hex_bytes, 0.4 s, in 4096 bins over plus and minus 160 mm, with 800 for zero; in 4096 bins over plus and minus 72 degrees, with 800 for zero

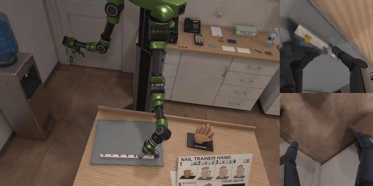R -530 1319 1739, 0 100 0, -72 0 -69, 126, tips 0 -75 146, 12 74 147, -12 74 147. L 104 1282 699, -21 98 1, -78 -16 -61, 46, tips 0 21 146, 12 -66 147, -12 -20 147. Base. Camera 2182, 4 71 70, 100 -6 0

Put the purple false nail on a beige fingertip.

8008008008008008000008008008008008008008008008008057FF8018037FD800AF98007C180080080080080083B7F9800800800
